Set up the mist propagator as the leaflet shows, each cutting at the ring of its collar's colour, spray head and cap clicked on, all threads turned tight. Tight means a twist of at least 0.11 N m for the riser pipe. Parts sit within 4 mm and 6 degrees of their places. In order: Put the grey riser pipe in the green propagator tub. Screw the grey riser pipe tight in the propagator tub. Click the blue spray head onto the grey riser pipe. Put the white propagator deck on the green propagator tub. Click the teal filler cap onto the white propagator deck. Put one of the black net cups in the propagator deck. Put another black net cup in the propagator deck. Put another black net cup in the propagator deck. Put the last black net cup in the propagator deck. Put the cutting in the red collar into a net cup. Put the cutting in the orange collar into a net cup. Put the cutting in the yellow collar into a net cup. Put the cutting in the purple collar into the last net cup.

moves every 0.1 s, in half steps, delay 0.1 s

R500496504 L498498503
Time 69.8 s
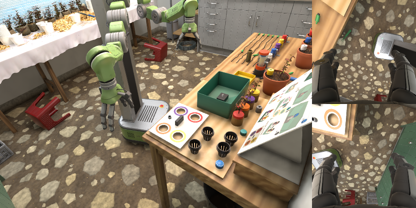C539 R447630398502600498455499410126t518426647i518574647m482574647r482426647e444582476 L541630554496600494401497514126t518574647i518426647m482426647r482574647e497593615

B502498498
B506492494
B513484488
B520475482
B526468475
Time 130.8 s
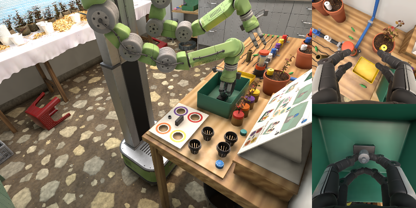C539 R578659457500600500567500574017t519484645i518517645m482505640r482496641e500603460 L630613506553584487476500403061t519539647i518461647m482461647r482539647e530597531

R478502495499618498500
R479502500499620498500
R478502502500618500500
R481502505502600499500
R487502506500576500500
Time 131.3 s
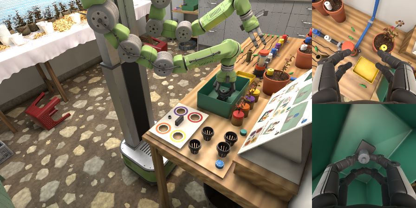C539 R573659455500600500597500476017t519484645i518517645m482505640r482496641e496608459 L630613506553584487476500403061t519539647i518461647m482461647r482539647e530597531

R491502505500544500500
hold
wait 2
R498500501t500521490i500469485m500478487r500522487
R498498501t500501500i500499500m500499500r500501500
R498496501t500499500i500501500m500501500r500499500
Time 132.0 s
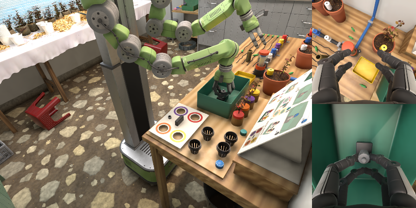C539 R571659456501600500582499442018t519483645i518517645m482505641r482496641e495610459 L630613506553584487476500403061t519539647i518461647m482461647r482539647e530597531

R498496501500494500500t500499500i500501500
R502496499500472500500t500499499i500501499m500501499r500499499
R505496496500442500500t500498500i500501500m500501500r500499500
R509496495500412500500t500494500i500505500m500510502r500489502
R513498497500392500500t500494501m500513504r500486504
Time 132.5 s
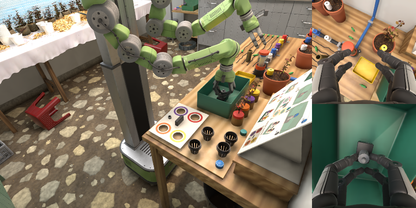C539 R572659456500600500592500461024t519480645i518520646m482508641r482493642e496609459 L630613506553584487476500403061t519539647i518461647m482461647r482539647e530597531

R516498500500382500500t500496501i500504501m500513504r500486504
R515498506500380500500t499500501m500509503r500491503
R513498510500382500500
R512498511500382500500m500503501r500497501
R509498514500380500500
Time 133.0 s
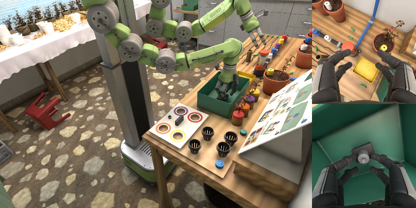C539 R577659456500600500581500559034t518475646i518525647m482523646r482477646e500604459 L630613506553584487476500403061t519539647i518461647m482461647r482539647e530597531

R504498515500382500500
R500498516500382500500m500501500
R497498518500380500500
R493498519500380500500
R489498517500382500500
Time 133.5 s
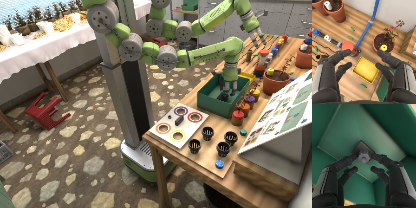C539 R578659460500600500486500599034t518475646i518525647m482525646r482475647e501601461 L630613506553584487476500403061t519539647i518461647m482461647r482539647e530597531

R486498514500382500500
R483498511500380500500
R481498508500382500500
R480500504500382500500
R480500501500380500500
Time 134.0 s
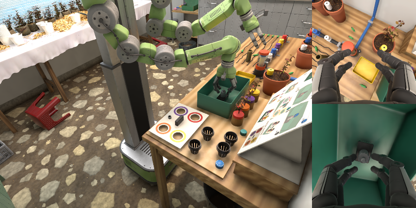C539 R575658464500600500406500534034t518476646i518525647m482525646r482475647e498601463 L630613506553584487476499403061t519539647i518461647m482461647r482539647e530597531

R480498498500380500500
R481498493500382500500
R481498490498386501500
R485498489498400501500
R489500491500422500500
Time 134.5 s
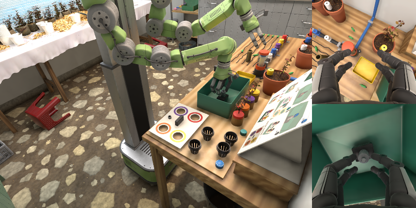C539 R571658463500600500425500433034t518476646i518525647m482525646r482475647e493601462 L630613506553584487476499403061t519539647i518461647m482461647r482539647e530597531

R495498494500456500500
R496498498500484500500
hold
R497500500
Rt500503500i500497500m500498500r500503500
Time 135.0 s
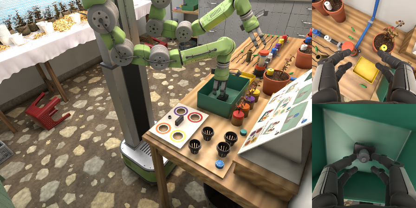C539 R570658462500600500455500411034t518476646i518525647m482525646r482475647e492600462 L630613506553584487476500403061t519539647i518461647m482461647r482539647e530597531

Rt500508500i500491500m500492500r500509500
R497498500500502500500t500511500i500488500m500488500r500512500
Rt500504499i500493498m500493498r500507498
R498498501500506500500t500517492i500475488m500477489r500523488
R500500503500528500500t500531482i500457471m500462474r500539473e504488502 Le502502499
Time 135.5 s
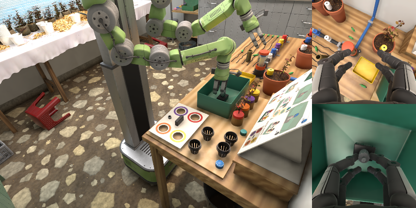C539 R570659462500600500454500411021t518482647i518518647m482514645r482487646e492600462 L630613506553584487476500403061t519539647i518461647m482461647r482539647e530597531

R502502506500556500500t500538474i500449459m500458466r500542465
R508502509499584498500i500450460m500464471r500535471
R511504509499604498500t501539475i500448460m500463471r500537471
R511502507502614499500
R514502504502618499500t501538476
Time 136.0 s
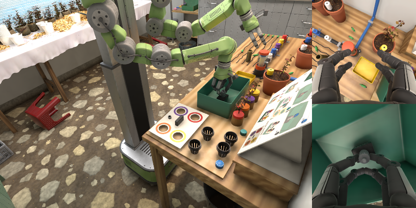C539 R572659464500600499408500460017t518484645i518517646m482505640r482496640e495600463 L630613506553584487476499403061t519539647i518461647m482461647r482539647e530597531

R514502498502618499500
R513502497500616500500
R512502493500616500500
R509502489499618498500
R507502486500616497500
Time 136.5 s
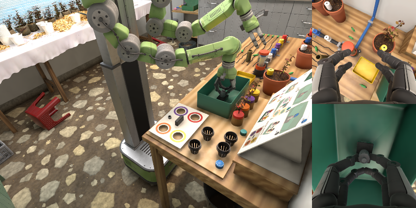C539 R577659463500600500420500560017t518484645i518517646m482506641r482497641e499600463 L630613506553584487476500403061t519539647i518461647m482461647r482539647e531597531

R503504485502616499500
R500506484502616499500
R497508484500614500500
R494508487500598500500
R491510489500580500500
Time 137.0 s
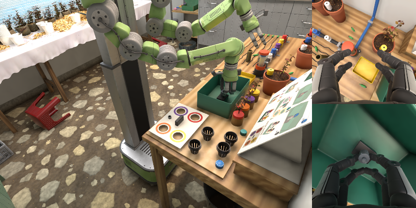C539 R579659459500600500511500599017t518484645i518517645m482506641r482497641e501601461 L630613506553584487476500403061t519539647i518461647m482461647r482539647e530597531

R491510492500564500500
R492512494500554500500
R491512495500550500500
R491512495499550498500
R490512498500550500500
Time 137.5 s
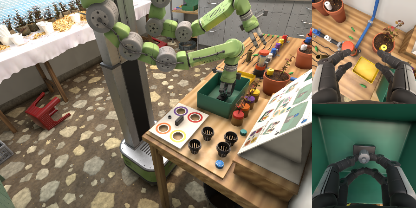C539 R578660457500600500561500579017t518484645i518517645m482506641r482497641e501602460 L629613506553584487476500403061t519539647i518461647m482461647r482539647e531597531

R490512498500550500500
R490512498500550500500
R490512498500548500500
R492512499498536501500
R500500500500498500500
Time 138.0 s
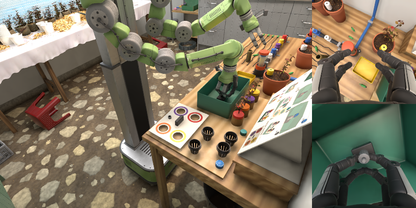C539 R576660456500600501588499547017t517484645i518517645m482506641r482497641e499604459 L629613506553584487476500403061t519539647i518461647m482461647r482539647e531597530

hold
hold
L497498500
hold
hold
R497502500499516498500
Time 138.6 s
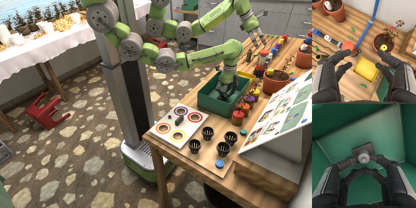C539 R577659456500600501586500550017t517484645i518517645m482506641r482497641e500604459 L630613506553584487476500403061t519539647i518461647m482461647r482539647e531597531

R493504498499536498500
R490508498497550500500
R490512498497554500500
R500498503502480499500
hold
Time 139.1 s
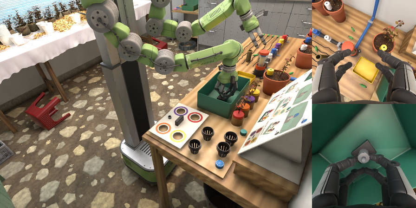C539 R575660455501600499597499523016t516484645i518517645m482506641r482497641e498605459 L630613506553584487476500403061t519539647i518461647m482461647r482539647e531597531

R501500504500480500500
hold
hold
R497498500
hold
hold
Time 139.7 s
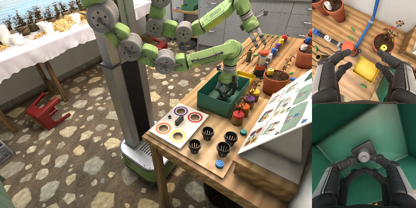C539 R576659455501600500592499539016t519485645i518517646m482506641r482497641e499605459 L630613506553584487476500403061t519539647i518461647m482461647r482539647e530597531

hold
R497498500
hold
Rm500464471
Ri500448459m500464470r500535470
Rt500528485i500459475m500473481r500526481
R497498503t500509497i500486496m500493496r500507496
R497500505t500499500i500500501m500503500r500497500
Rt500499500i500501500m500505500r500495500
R497490503t500499499i500501499m500505500r500495500
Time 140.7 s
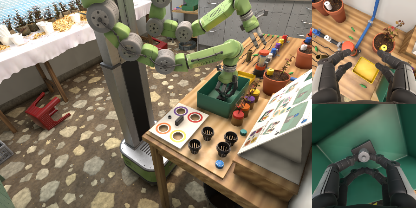C539 R576659455501600500592499540019t518482646i518518647m482507641r482495641e499605459 L630613506553584487476500403061t519539647i518461647m482461647r482539647e530597531

R497452503t500499499i500502499
R495412494500504500500t500494500i500505499m500509502r500490502
R486396468501514502500t500487501i500512500m500517504r500481504
R473408437501528502500t500490501i500510500m500517504r500481504
R463442406503542500500m500512503r500486503
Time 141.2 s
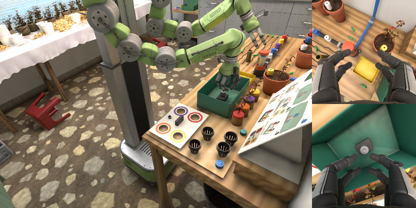C539 R575645453501600500593499536034t518475646i518524646m482519643r482483643e500601458 L630613506553584487476499403061t519539647i518461647m482461647r482539647e530597531

R455476384504550502500m500506502r500493502
R453496375504554502500m500503501
R453500375501554502500
R453500378501554502500
R453500378503554500500
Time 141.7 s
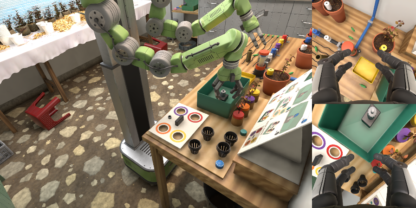C539 R565638424501600503600499493045t518470646i518531646m482531646r482469647e494601444 L630613506553584487476500403061t519539647i518461647m482461647r482539647e531597531

R453502378503554500500
R451500376502554499500
R450500378502554499500
R451500379502554499500
R453500378502554499500
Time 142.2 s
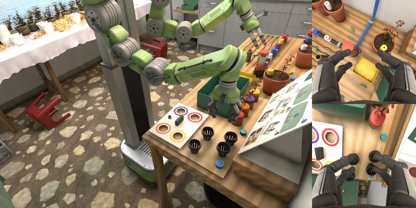C539 R553638392504600505584500446045t518470646i518531646m482531646r482469647e490601429 L630613506553584487476499403061t519539647i518461647m482461647r482539647e530597531

R454504382500554497500
R457520390500550497500
R463538406500542497500
R475556440499528498500
R488560473499512498500
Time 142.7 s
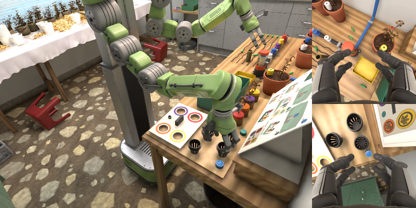C539 R542643362507600505551501414045t518470646i518531646m482531646r482469647e486598413 L630613506553584487476500403061t519539647i518461647m482461647r482539647e530597531

R496540495499504498500
hold
hold
hold
hold
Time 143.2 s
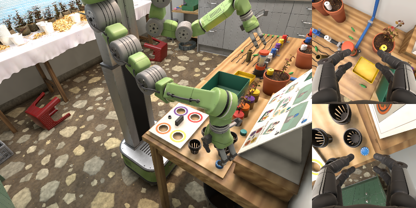C539 R541651358508600505545500411045t518470646i518531646m482531646r482469647e484599412 L630613506553584487476500403061t519539647i518461647m482461647r482539647e530597531

hold
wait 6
R497498503
hold
hold
hold
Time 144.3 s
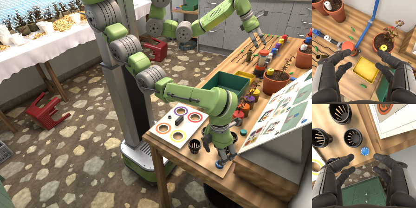C539 R541651358508600504546500411045t518470646i518531646m482531646r482469647e484600413 L630613506553584487476500403061t519539647i518461647m482461647r482539647e530597531

R497516497495500507500
R498536494493500511500
R497558497
R497570500
R497562500
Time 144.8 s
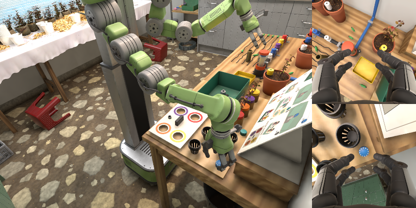C539 R540660357503600502546500411045t518470646i518531646m482531646r482469647e485599413 L630613506553584487476500403061t519539647i518461647m482461647r482539647e530597531

R497542500
R498518501497500500500
R497506503
hold
R497498503
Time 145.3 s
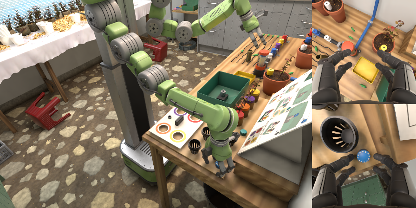C539 R540668357503600501546499411045t518470646i518531646m482531646r482469647e486599413 L630613506553584487476500403061t519539647i518461647m482461647r482539647e530597531

Rt500502500i500498500m500498500r500503500
Rt500508500i500493500m500492500r500508500
R498498501500498500500t500511500i500489500m500488500r500512500
Rt500511500i500489500m500488500r500512500
R498498501500500500500t500509500i500489500m500489500r500510500
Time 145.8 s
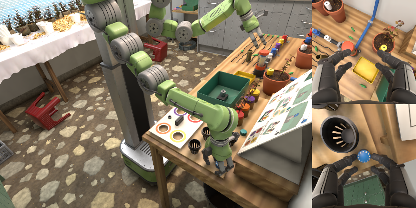C539 R540668357503600501546499411030t518478646i518524646m482523647r482478647e486600413 L630613506553584487476500403061t519539647i518461647m482461647r482539647e530597531

Rt500514494i500480492m500481492r500519492
R496492501t500528484i500459476m500464477r500536477
R497458503t500539474i500447459m500457464r500543463
R498416501i500449462m500466473r500534472
R500388503t500540475i500447460m500465473r500536472
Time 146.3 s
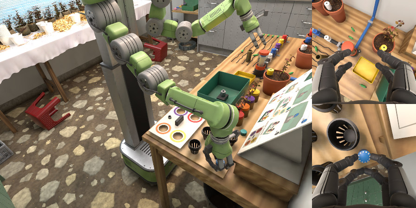C539 R540663357503600501546499411025t518481645i518521646m482505639r482496639e485600413 L630613506553584487476500403061t519539647i518461647m482461647r482539647e530597531

R499384511i500446460r500535473
R512410545501494502500
R525444583501488502500
R533474608501484502500
R535490617501482502500
